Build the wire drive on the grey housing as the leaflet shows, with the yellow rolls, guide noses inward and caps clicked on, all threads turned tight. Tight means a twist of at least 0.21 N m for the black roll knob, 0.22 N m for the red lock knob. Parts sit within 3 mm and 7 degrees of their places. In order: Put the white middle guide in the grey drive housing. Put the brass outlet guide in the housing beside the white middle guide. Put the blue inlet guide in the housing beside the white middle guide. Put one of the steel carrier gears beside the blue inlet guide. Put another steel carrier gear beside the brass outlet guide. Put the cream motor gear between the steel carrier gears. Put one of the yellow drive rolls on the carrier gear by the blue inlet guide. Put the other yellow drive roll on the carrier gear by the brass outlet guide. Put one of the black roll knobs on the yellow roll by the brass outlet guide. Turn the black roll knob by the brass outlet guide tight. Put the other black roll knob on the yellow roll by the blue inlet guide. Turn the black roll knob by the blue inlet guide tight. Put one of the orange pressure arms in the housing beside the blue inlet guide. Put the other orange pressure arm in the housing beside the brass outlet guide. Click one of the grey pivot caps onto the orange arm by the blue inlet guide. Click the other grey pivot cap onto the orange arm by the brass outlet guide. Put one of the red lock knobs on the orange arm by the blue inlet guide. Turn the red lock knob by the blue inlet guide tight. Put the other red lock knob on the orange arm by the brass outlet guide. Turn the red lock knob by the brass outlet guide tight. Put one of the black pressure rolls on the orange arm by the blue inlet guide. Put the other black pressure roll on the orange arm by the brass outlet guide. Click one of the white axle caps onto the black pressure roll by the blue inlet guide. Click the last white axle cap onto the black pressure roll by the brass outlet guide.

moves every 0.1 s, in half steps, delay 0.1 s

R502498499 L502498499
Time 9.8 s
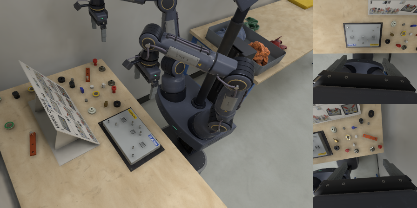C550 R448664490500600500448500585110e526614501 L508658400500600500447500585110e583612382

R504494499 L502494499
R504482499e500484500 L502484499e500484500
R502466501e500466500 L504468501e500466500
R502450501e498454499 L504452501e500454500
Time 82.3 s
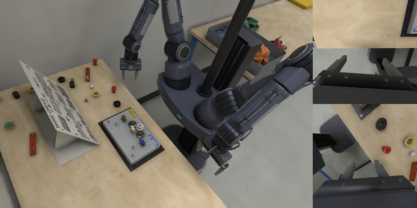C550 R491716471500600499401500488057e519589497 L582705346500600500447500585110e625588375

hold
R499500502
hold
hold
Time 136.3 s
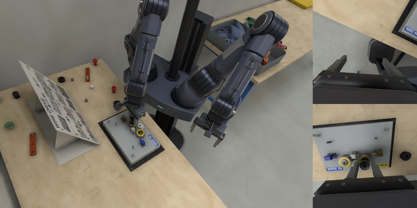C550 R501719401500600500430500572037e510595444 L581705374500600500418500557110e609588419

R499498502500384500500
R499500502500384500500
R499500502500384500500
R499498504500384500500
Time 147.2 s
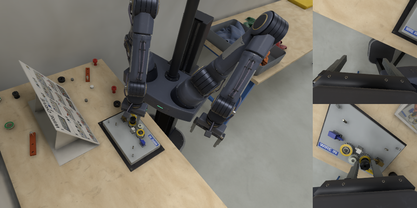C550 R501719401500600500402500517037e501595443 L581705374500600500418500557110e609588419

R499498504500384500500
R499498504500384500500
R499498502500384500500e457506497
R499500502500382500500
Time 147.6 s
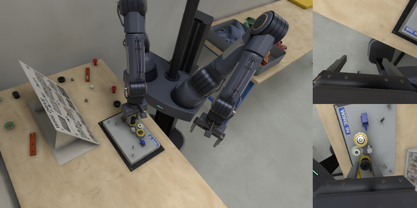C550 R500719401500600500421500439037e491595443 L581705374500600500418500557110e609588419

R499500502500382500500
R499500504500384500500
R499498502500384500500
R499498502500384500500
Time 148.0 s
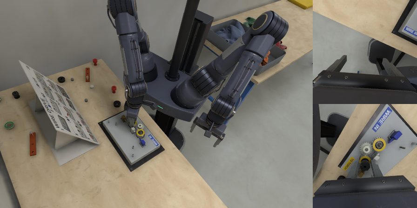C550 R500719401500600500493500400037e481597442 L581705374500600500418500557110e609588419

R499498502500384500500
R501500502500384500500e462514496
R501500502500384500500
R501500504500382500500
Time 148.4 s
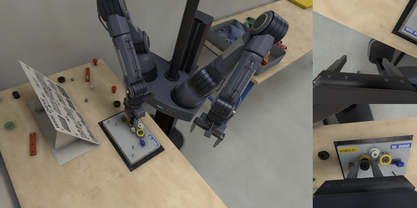C550 R501719401500600500569500428037e472600441 L581705374500600500418500557110e609588419

R499498504500390500500
R499498502500426500500
hold
R501500502
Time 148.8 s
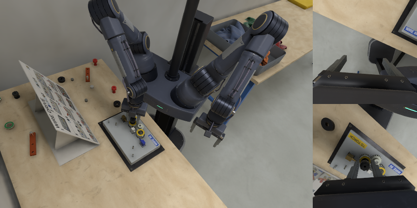C550 R500719401499600500598501483037e465604441 L581705374500600500418500557110e609588419

hold
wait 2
R499498502501506498483
R499498502501518498500
R499500502498552499500
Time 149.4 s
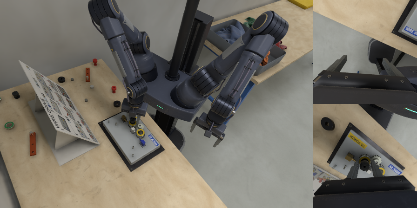C550 R501719401500600500598500481037e465604441 L581705374500600500418500557110e609588419

R499500502499588502500
R501498502500608500500
R499498502500612500500e547478504
R499498502500610500500
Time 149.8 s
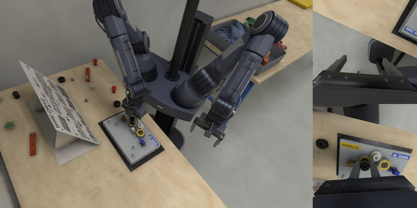C550 R500719401500600500575500433028e470601441 L581705374500600500418500557110e609588419

R499498502499612502500
R499498502499612502490
R499498504500612500500
R499498504500610500500
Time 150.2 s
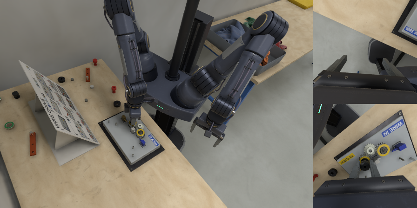C550 R500719401500600500505500400027e479597442 L581705374500600500418500557110e609588419

R499498504500610500500
R499498504500610500500
R501498504502612501500
R501498504502614501500
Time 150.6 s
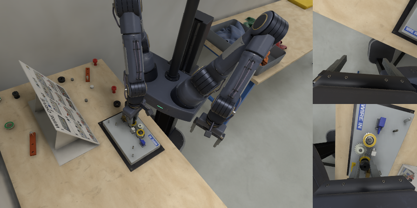C550 R500719401500600500433500426027e487595442 L581705374500600500418500557110e609588419

R501498504500610500500
R501498504500586500500
R501498504500566500500
R501498504500554500500e531500502
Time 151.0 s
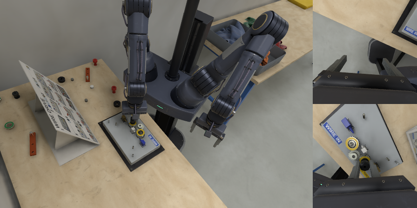C550 R500720400500600500400500490027e496595442 L581705374500600500418500557110e609588419

R501498504500550500500
R501498502500538500500
R501498502500526500500
R499498502500518500500
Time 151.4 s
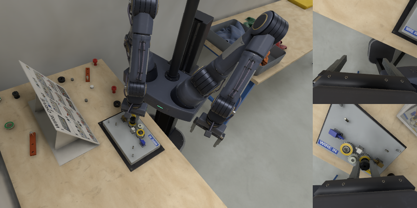C550 R500719401500600500403500524027e501595443 L581705374500600500418500557110e609588419

R499498502500496500500
hold
hold
hold
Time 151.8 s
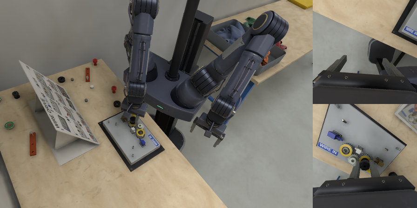C550 R500719401500600500404500527027e501595443 L581705374500600500418500557110e609588419

hold
R499498502500510500500
R499498502500524500500
R499498502500534500500
R499498502500532500500
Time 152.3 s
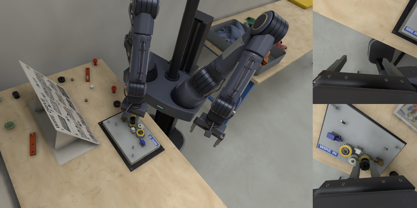C550 R500719401500600500406500533027e502595443 L581705374500600500418500557110e609588419

R499498502500522500500
hold
hold
R499498502500504500510
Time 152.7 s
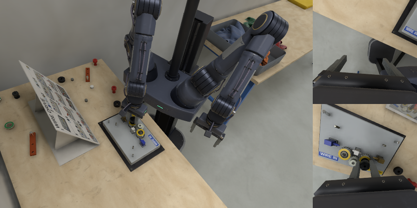C550 R500719401500600500411500546027e504595443 L581705374500600500418500557110e609588419

R499498502500502500509
hold
hold
R499496504
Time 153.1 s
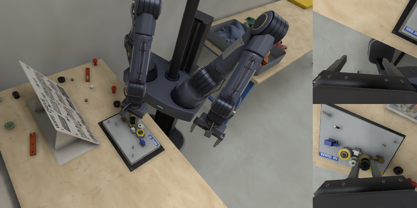C550 R500719401500600500412500547036e504595443 L581705374500600500418500557110e609588419

R499484504
R498466506
R492442508
R481426516498502501510
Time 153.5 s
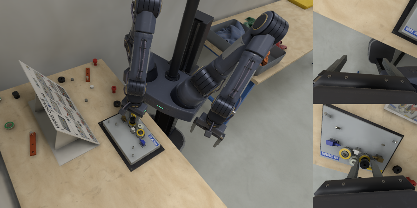C550 R500716401500600501412500547036e503593445 L581705374500600500418500557110e609588419

R452440533
R425466551498502501500
R402490565495500503500
R393500571495500503500
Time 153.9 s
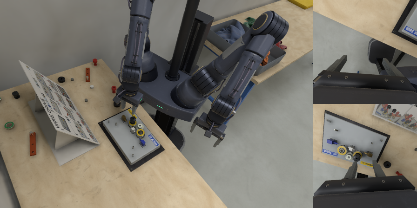C550 R492705407499600499412500548046e497587458 L581705374500600500418500557110e609588419

R392506573495502503500
R388506574495502503500
R387506576495502503500
R390506575497502503500e455500546
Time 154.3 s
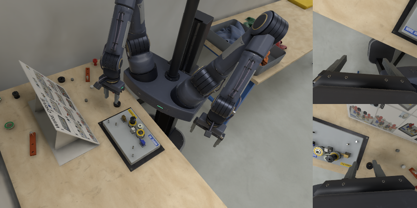C550 R469706421498600495413501549046e484585470 L581705374500600500418500557110e609588419

R390506575497502505500e460502543
R391506571497502505500e461506539
R391506571495502505500e462508536
R388506572
